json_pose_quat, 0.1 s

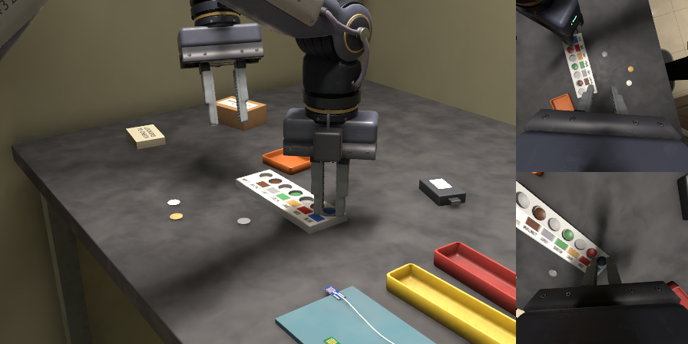R 591 -67 23, 0 0 -100, 83 -56 0, 16. L 510 81 111, -7 -41 -91, -99 16 1, 30. Camera 237 -725 393, 33 85 -40, 93 -38 -3
{"right": {"position": [0.591, -0.067, 0.023], "rotation": [0.000, -0.882, -0.471, 0.001], "gripper": 0.016}, "left": {"position": [0.510, 0.081, 0.111], "rotation": [0.165, 0.634, -0.743, 0.136], "gripper": 0.030}}

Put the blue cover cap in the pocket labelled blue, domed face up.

{"right": {"gripper": 0.030}}
